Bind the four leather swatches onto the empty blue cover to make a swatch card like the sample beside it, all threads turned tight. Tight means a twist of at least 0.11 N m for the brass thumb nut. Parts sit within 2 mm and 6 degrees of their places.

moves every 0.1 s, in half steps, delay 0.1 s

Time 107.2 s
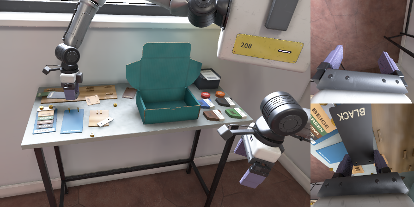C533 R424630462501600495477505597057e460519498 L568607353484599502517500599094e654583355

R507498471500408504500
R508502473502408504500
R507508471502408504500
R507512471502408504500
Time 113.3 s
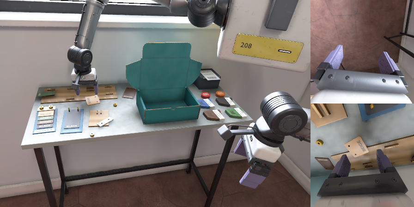C533 R440633481506599515401507493071e462514501 L568607353484599502517500599094e654583355

R586510568513512501500e507484506
R586510563513512501500e505490507
R588508563514512503500e504494505
R588504563514512503500e503498507
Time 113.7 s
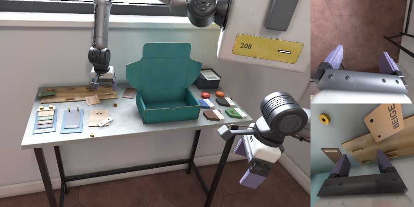C533 R456635493507597523400507501071e463511501 L568607353484599502517500599094e654583355

R587502561512512503500e506502515
R581500557511512506500e508506518
R571500548511510506500e509510520
R556496539509508505500
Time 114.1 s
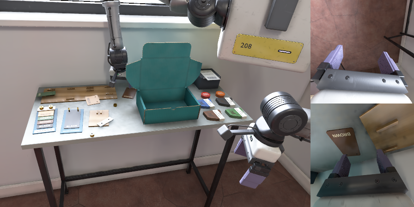C533 R477636508506594533401502511071e465512505 L568607353484599503517500599094e654583355

R538496527505506502500
R522498517504504500500
R510500509
hold
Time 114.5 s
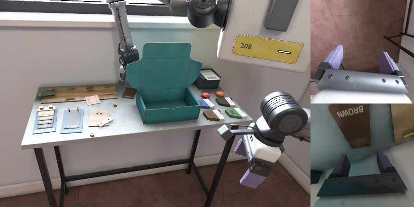C533 R484635513506593536401500515071e465513507 L568607353484599502517500599094e654583355

R500500500500500500500
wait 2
R500502500
R498508501e490506487
R498516501e485514480
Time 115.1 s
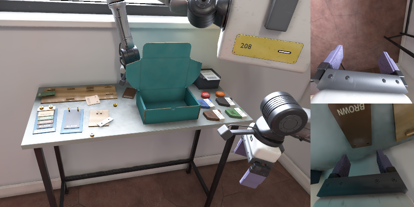C533 R484635513506593536401500515071e465513506 L568607353484599502517500599094e654583355

R498520501e484520478
R501524502e484524478
R499524503500498500500
R498520501
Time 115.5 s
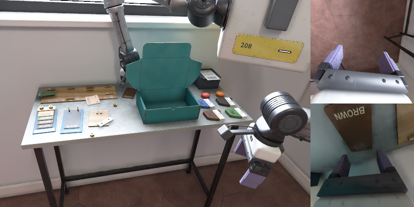C533 R484640514506593536401500515071e461519502 L568607353484599502517500599094e654583355

R499516498
R500510500e493516483
R500506500e492510482
R500502500e496504491
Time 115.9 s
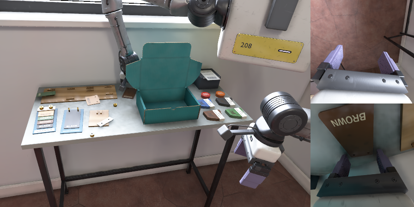C533 R484643514505593537401500514071e460521499 L568607353485599502517500599094e654583355

Re499500498
hold
R502500499502500499475
hold
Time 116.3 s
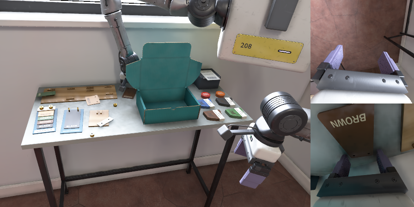C533 R484643514505593537401500514071e460522498 L568607353484599502517500599094e654583355

hold
hold
hold
hold
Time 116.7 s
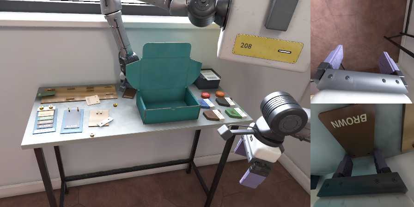C533 R484643513506593537401500514057e460522498 L568607353484599502517500599094e654583355

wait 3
R498496501
R495490498
R486478493497498499500
R475466487497494497500
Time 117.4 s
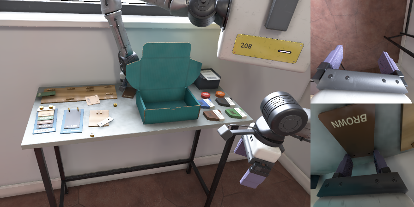C533 R483642513506593537401500514057e460519499 L568607353484599502517500599094e654583355

R459458476496492495500
R447454464496490495500
R438458451493488494500
R432464438493486494500e506460482
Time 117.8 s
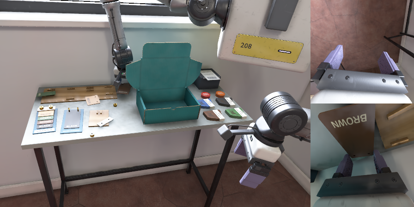C533 R474633507506594535400504508057e462507497 L568607353484599502517500599094e654583355

R430472428496486495500e503476486
R433480420497486497500e499492492
R436490416497488499500
R437498414498488501500
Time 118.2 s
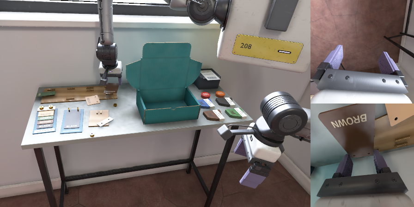C533 R459627491506595532400507497057e462505495 L568607353484599502517500599094e654583355

R437504414499488503500
R437508414502488504500
R437512414502488506500
R438516416503488507500
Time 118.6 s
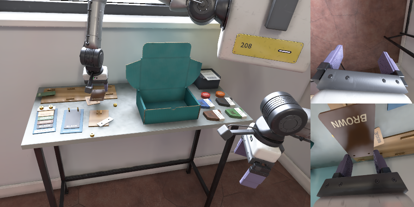C533 R447628475502595533401506490057e459510493 L568607353484599502517500599094e654583355

R439518424505490507500
R446520434505490507500
R455520450503492507500
R465518465502494506500
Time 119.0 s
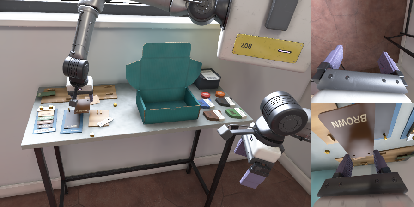C533 R433632457495593536402502481057e455526487 L568607353484599502517500599094e654583355

R478514479
R490510491501498502500
R497504497
hold
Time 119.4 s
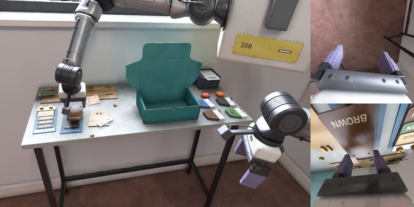C533 R429635453492593537402500479057e455530485 L568607353484599502517500599094e654583355

hold
hold
R493502505
R487504510
R485504511
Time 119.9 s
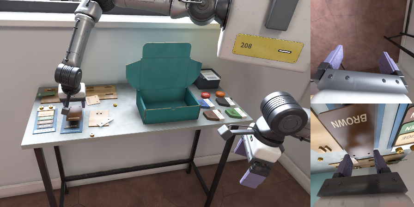C533 R428635454492593537402500479057e455530485 L568607353484599502517500599094e654583355

R487504510
R492504506
R495504504
R498504501
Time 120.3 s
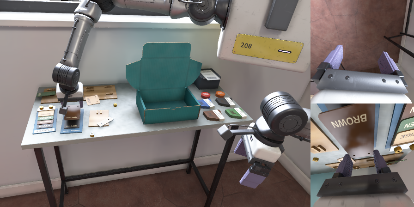C533 R426636455492593537402500479057e455531485 L568607353484599502517500599094e654583355

R498506501
R500508500
R500508500
hold
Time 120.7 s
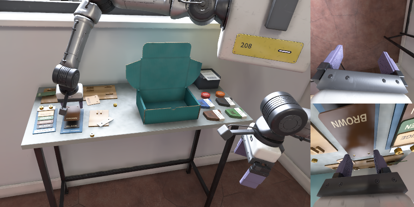C533 R426637455492593537402500479057e455531485 L568607353484599502517500599094e654583355

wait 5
R499500498
hold
hold
hold
hold
R503504501
R503506501
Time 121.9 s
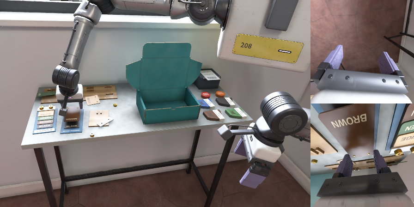C533 R426638455492593537402500479057e455532484 L568607353484599502517500599094e654583355

R498504501
R496502500
R498500501
hold
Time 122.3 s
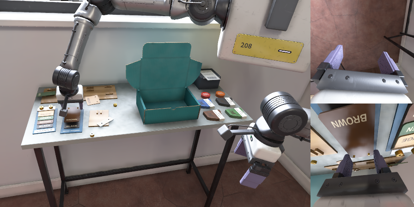C533 R426639455492593537402500479057e455533484 L568607353484599502517500599094e654583355

R502502499
R501502497
hold
R500506500
R501508502
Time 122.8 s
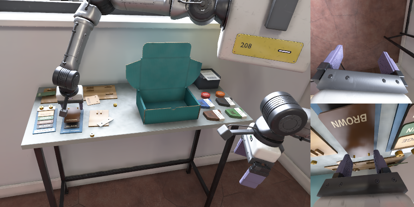C533 R426639455492593537402500479057e455533484 L568607353484599502517500599094e654583355

R501510502
R500510500
R500508500
hold
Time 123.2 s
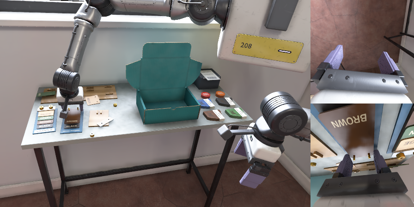C533 R426641455492593537402500479057e455534483 L568607353484599502517500599094e654583355

R500502500501500502511
hold
hold
hold
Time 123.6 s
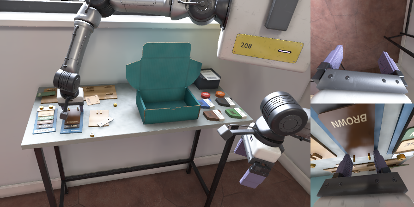C533 R426641455491593537402499479062e454535483 L568607353484599502517500599094e654583355

hold
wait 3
R500494500500504500500
R501488502499510503525
R500480504496522506500
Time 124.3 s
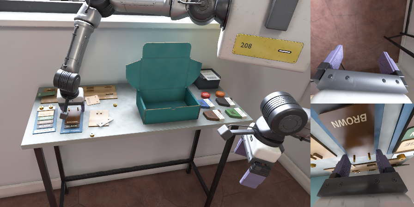C533 R426641455492593537402499480068e454535483 L568607353484599502517500599094e654583355

R498474510496536511500
R492466517494556518500
R489460520492572521500
R481460528489582524500
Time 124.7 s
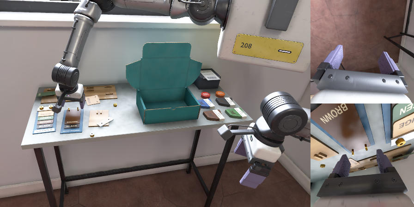C533 R425636457494593536401491507075e455530485 L568607353484599502517500599094e654583355

R475466533489588526500
R467472536491594525500
R461480536493594525500e506486513
R456488539493594525500e504494509
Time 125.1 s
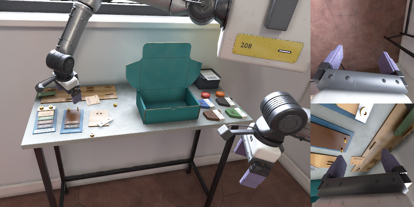C533 R419627465499595531435476572093e456521489 L568607353484599502517500599094e654583355

R451496538491594525500e503502507
R447502540491592525500
R444504537491594525500
R441510536491594524500
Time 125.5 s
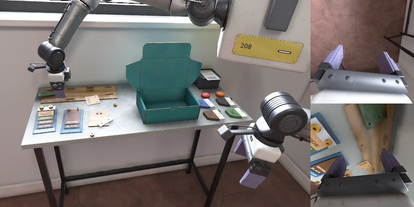C533 R408627473501597525502475597093e456523489 L568607353484599502517500599094e654583355

R440514537490594522500
R437516536488592523500
R437516531487588521500
R445516524489574515500
